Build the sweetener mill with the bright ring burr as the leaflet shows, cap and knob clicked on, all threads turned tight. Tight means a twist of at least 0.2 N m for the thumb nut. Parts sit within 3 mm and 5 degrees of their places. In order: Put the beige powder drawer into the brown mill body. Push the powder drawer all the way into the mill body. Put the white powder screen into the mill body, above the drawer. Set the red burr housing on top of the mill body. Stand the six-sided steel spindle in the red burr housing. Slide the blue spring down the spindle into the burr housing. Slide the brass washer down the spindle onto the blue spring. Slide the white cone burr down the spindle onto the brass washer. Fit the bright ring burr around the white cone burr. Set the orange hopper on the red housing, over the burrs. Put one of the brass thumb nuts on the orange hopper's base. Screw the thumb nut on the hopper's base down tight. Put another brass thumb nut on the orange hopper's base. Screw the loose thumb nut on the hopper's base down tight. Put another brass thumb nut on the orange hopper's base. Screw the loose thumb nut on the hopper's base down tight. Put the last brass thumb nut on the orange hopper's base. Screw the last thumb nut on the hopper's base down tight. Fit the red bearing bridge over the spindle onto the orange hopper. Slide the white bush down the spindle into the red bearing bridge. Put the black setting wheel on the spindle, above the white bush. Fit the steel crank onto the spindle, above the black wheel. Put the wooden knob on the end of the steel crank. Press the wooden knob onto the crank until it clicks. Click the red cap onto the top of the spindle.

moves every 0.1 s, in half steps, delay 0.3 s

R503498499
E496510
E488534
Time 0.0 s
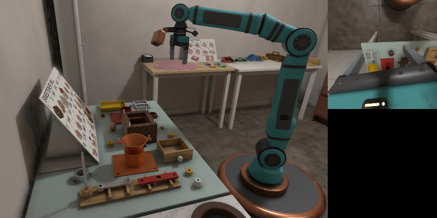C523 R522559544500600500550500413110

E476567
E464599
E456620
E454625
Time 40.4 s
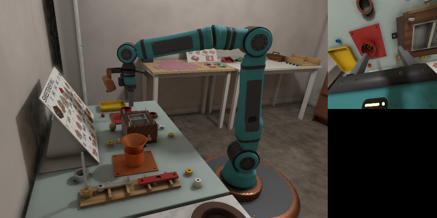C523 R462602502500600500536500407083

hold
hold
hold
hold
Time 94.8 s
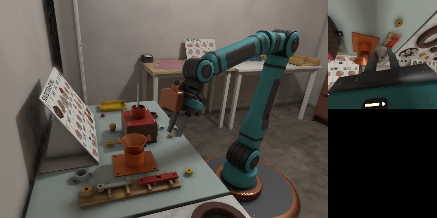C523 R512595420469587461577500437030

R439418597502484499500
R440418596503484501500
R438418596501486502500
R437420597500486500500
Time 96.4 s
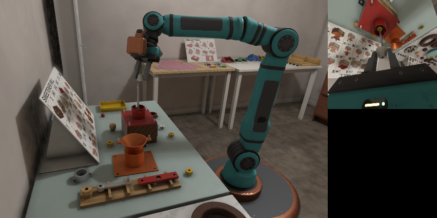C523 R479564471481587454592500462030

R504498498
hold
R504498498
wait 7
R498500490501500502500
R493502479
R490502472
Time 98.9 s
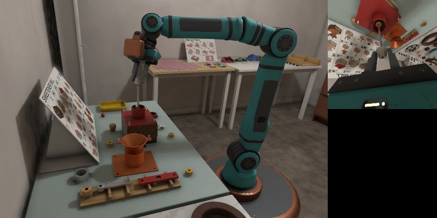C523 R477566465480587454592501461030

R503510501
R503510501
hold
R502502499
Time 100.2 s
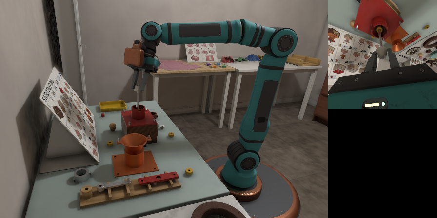C523 R477575465480587454592501461030

R503548501
R503530501
hold
hold
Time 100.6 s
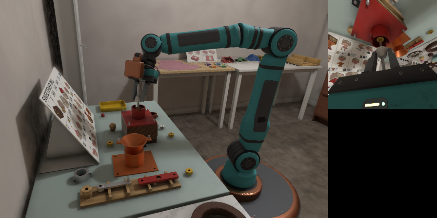C523 R477586465480587454592501461030

hold
R502498499
R502500499
R502502499
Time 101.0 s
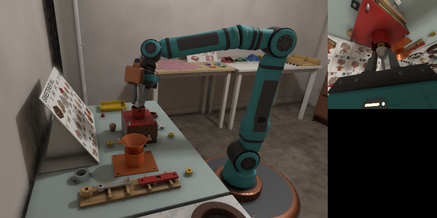C523 R477590465480587454592501461030

hold
hold
hold
R503498501500500500510
R503498501500500500508
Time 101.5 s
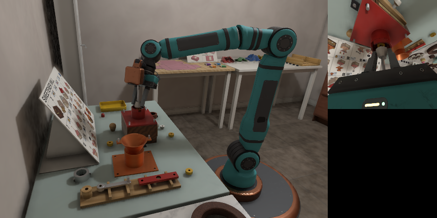C523 R477591465480587454592501461030

hold
R502498499
R503496501
R506480508
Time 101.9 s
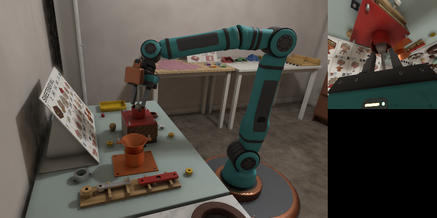C523 R477591465480587454592501461038

R510460519
R516440528
R517434530
R509446511506500498500
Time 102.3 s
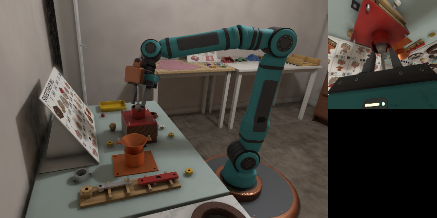C523 R478589466480587454592501461038

R500466485511498495500
R489488444518498492500
R480502411524498490500
R475516387530498488500
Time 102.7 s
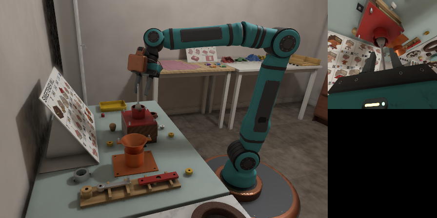C523 R480579470480587456592501461038

R472526380533496486510
R472536378533496486500
R470542378533496487511
R472546380532496488500
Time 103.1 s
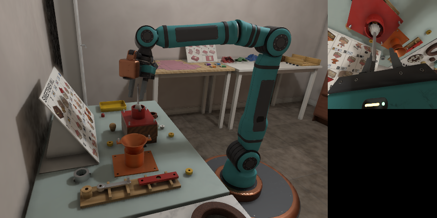C523 R476580454487594470593501462039

R473546380532496488509
R473546380532496488500
R470546379534498487500
R461552387534498488500
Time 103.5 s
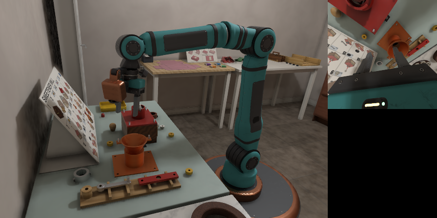C523 R470588432496599490594500465067

R447556396534496488500
R432562412532496488500
R419566427532496489500
R406566448532498489500
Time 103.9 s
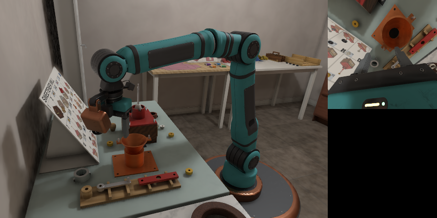C523 R464597411504599511594500466068

R406562464532498489500
R424554481525498492500
R453544492515498495500
R479526499
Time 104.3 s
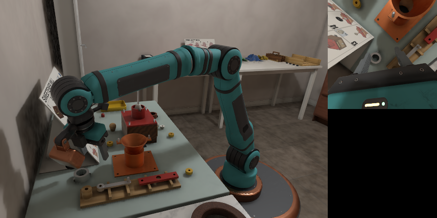C523 R449609398510594531595500468068

hold
hold
hold
hold
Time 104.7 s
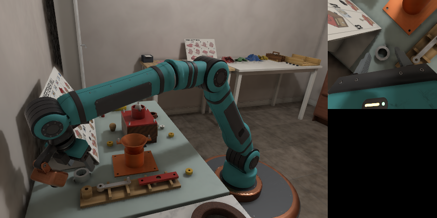C523 R440617396513591540595500469068

hold
R501496504
R499496504
hold
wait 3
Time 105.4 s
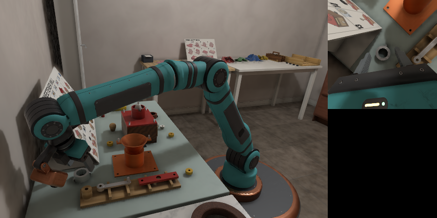C523 R440617397513591540595500469068

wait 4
R501512502502500499500
R501526504
R501536504
R503532503
R503520501
hold
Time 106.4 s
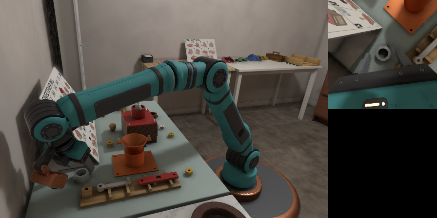C523 R440619397513590541595500469068

hold
R501496502500500500469
hold
hold
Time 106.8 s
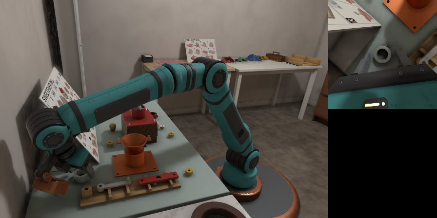C523 R440624397513590541595500469068

hold
hold
hold
R503476501
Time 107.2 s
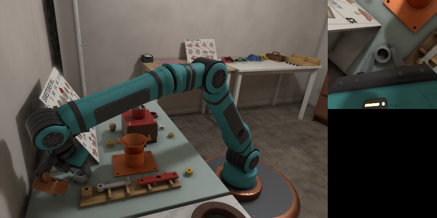C523 R440623397513590541595500469047

R503450503
R508410506498496501500
R513380513500494500500
R518360517500490500500
R526360524500488500500
R542374536500480500500
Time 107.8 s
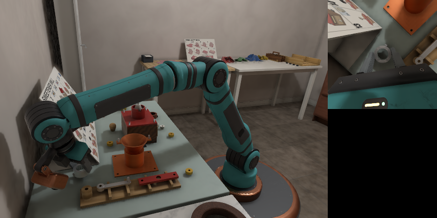C523 R440616397513590541595500470047

R559392553500470500500
R576412571502460500500
R586424582500454500500
R585432595500450500500
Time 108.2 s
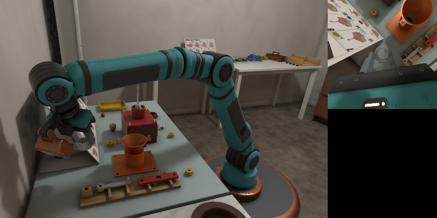C523 R444593401510591541597500478047

R580436601500448500500
R571436609500446500500
R564436611500446500500
R557436617500446500500
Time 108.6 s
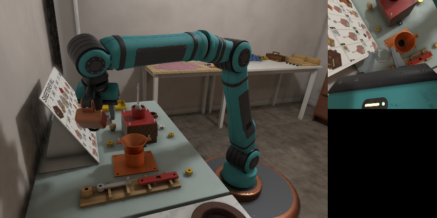C523 R458579414498590543600500505047

R549436620500448500500
R536436625500448500500
R527438624500450500500
R519450610502456501500
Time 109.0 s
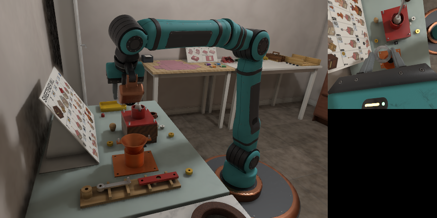C523 R470568434484590539593500538047

R517468592502464501500
R513496571502472501500
R509524555500478500500
R507546535500486500500
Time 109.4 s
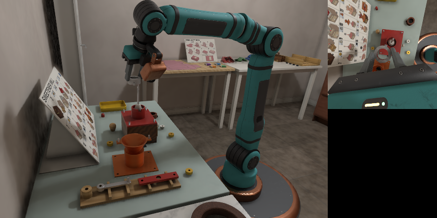C523 R476558456473591532577500564047

R504558516
R504564505
R503566500
R503568500
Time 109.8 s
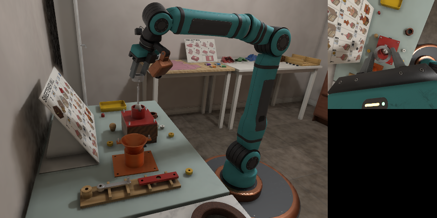C523 R477561467468591528566500575047

R503566500
R503560500
R501550502
R501532502
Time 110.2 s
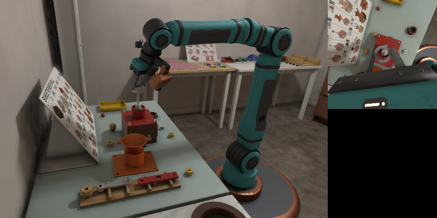C523 R477573467468590528565500576047

hold
hold
hold
R503496500
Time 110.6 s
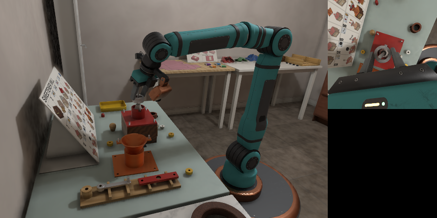C523 R477583467468590528565500576047

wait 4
R501506502
R501514502501502502500
R501520502
R503518500
hold
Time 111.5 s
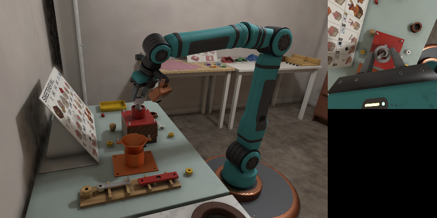C523 R477584467468590528565500576047

R504504502
hold
hold
hold
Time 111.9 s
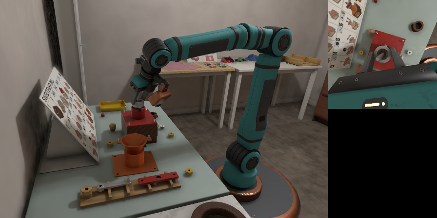C523 R477587467468590529566500575047

hold
R502502499
R500506500
R501510502
R501510502
R503510500
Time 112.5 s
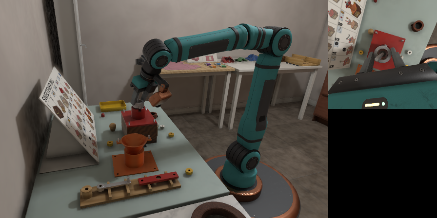C523 R477588467468590529566500575047

R503510500
R503510500
hold
hold
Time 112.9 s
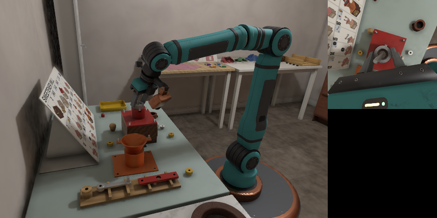C523 R477590468468590529566500575047

hold
R503496500
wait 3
R501498502500500500513
hold
hold
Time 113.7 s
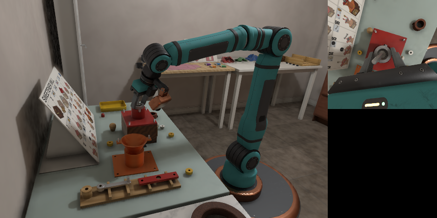C523 R477591467468590529566500575047

hold
R504492499
R512474492
R519454486
R526436478
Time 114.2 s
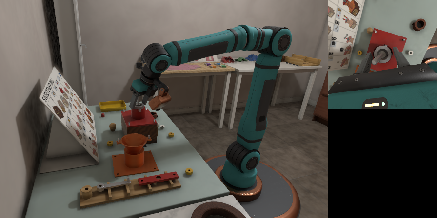C523 R477591468468590529566500575060

R525438468497498497500
R516460454495496494500
R506490434489492488500
R497518402483488480500
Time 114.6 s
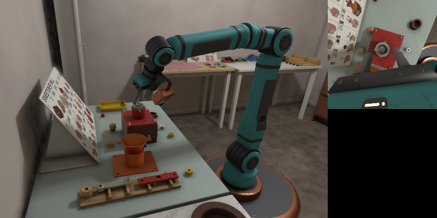C523 R480583465468590529566500575060

R493534377478484474517
R493542361476482468500
R494544358477480467532
R495544363477480468500
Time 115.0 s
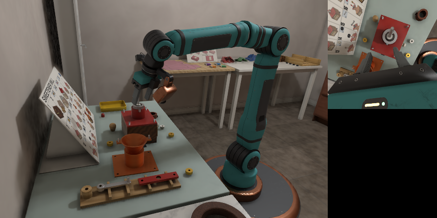C523 R481582451474594521562500579060

R496544380480484470517
R498542414486488478500
R498534450490492487500
R502520480
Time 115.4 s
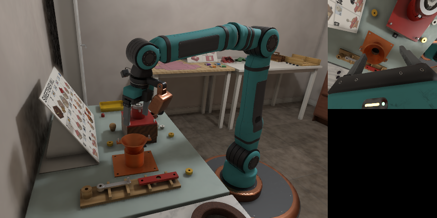C523 R480590427492600506552499585103

hold
hold
hold
hold
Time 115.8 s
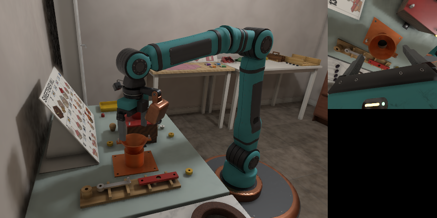C523 R480596417500600500548500588110

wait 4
R500512500
R501528502
R501546502
R501554502
R501550502
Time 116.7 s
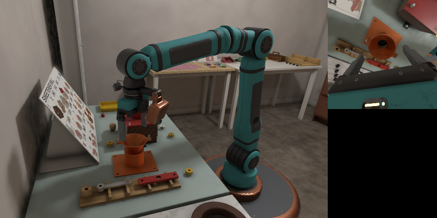C523 R479597417500600500548500588110

R501540502
R501522502
hold
hold
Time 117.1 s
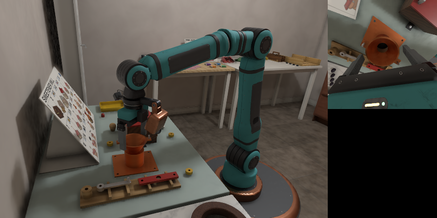C523 R479606418500600500548500588110

R503498501500500500471
hold
hold
hold
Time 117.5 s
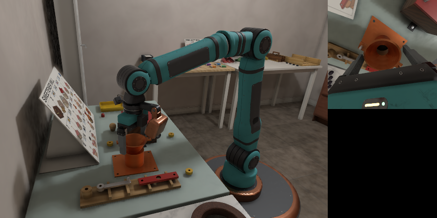C523 R479609418500600500548500588110

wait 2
R501476502500502500500
R500450504500504500500
R501410513500512500500
R500382525500522500500
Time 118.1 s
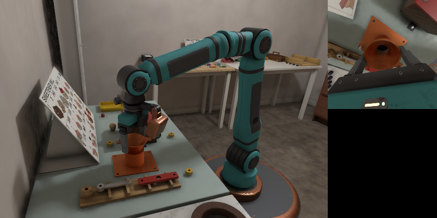C523 R479609418500600500548500588091

R500362539501534502500
R501358549501542502500
R499362557500550500500
R499366561498554501500
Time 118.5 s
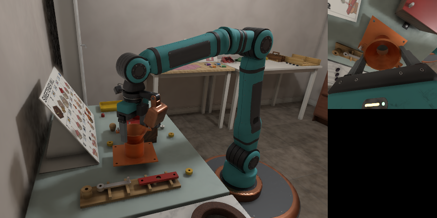C523 R479597420500600500554500584091

R498366564499556501500
R501366567500556503500
R501372564502556501500
R501382561502554501500
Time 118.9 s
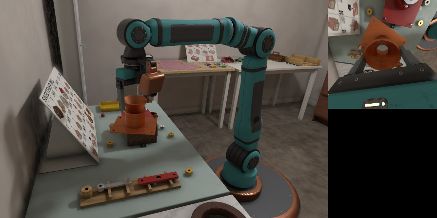C523 R479572429501600500576499565091

R499408557500552500500
R499436559500552500500
R500460573500564500500
R501472588500576502500
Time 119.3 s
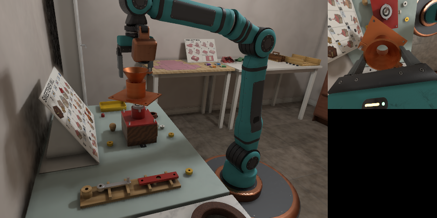C523 R479550440500600500594500535091

R501486593500580502500
R501498586500574502500
R500518565502558500500
R500534544502540499500
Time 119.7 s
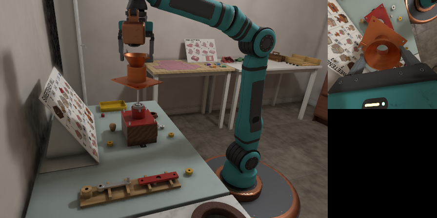C523 R478541455500600500600500490091

R500552523500520500500
R502560510501508502500
R504564503
R504564500
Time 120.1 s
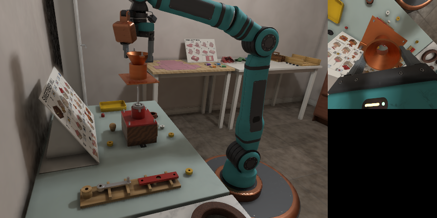C523 R478544465500600500591500459091

R502564499
R503564501
R503558501
R503548501
